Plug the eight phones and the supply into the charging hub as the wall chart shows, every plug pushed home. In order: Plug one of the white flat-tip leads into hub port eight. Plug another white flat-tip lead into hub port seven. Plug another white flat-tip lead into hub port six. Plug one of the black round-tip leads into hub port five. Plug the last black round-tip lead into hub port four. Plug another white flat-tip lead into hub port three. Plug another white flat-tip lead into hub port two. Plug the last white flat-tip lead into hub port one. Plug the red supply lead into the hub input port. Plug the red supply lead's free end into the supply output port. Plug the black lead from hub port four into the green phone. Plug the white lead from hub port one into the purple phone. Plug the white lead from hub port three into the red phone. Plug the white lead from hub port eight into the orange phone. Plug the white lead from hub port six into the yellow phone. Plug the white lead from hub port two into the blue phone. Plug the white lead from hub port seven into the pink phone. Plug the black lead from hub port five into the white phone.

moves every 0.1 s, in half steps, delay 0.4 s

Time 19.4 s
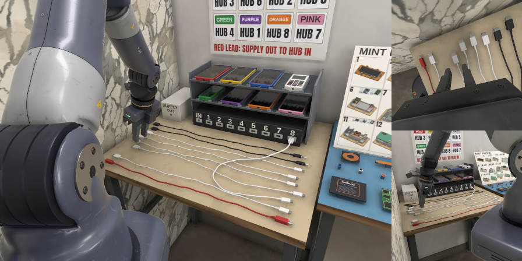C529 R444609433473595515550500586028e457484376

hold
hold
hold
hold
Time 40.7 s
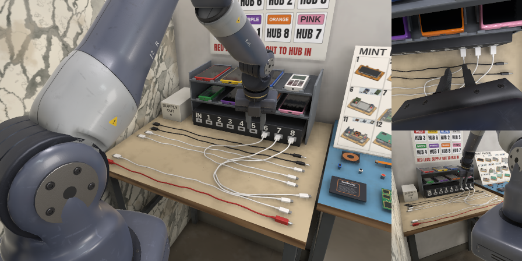C529 R537601429508595530596500473028e496486363

R414500527500464500500
R415502528502464501500
R416504531502464501500
R423504532500464500500
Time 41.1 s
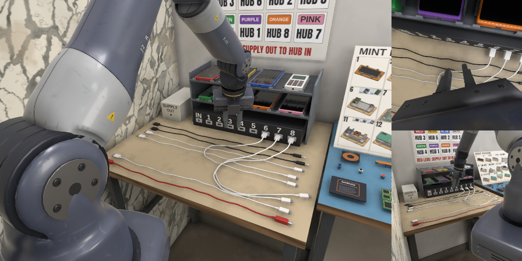C529 R519601433500595531600500500028e489484366

R422504534499464502500
R422504536499464502500
R423506539502464501500
R425506540502466501500
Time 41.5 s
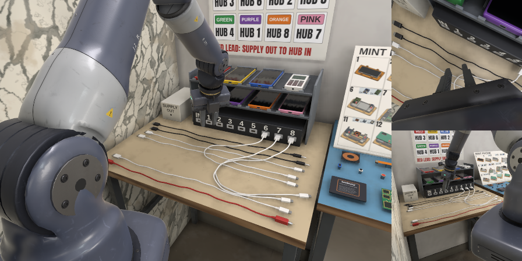C529 R501601440492595530596500527028e482484370

R424508542500464500500
R426506543500464500500
R426506543502464501500
R426508543502464501500
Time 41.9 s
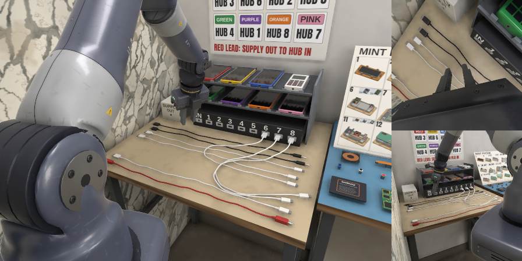C529 R484603448484595526585500552028e475487375

R432514539499466502500
R442520533499470502500
R457526523502478501500
R474522511502488501500
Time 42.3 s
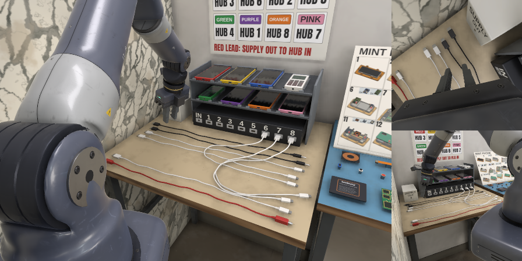C529 R467604458478595521568500573028e468494382

R488512505
R495504502
R498502499
hold
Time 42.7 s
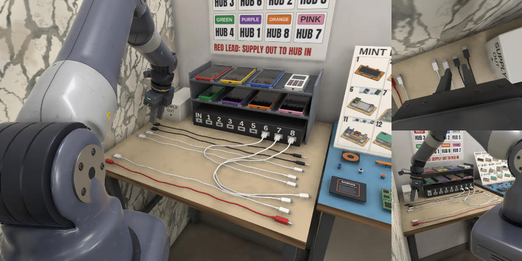C529 R453610465473595515549500587028e463504389

R500500500
hold
hold
hold
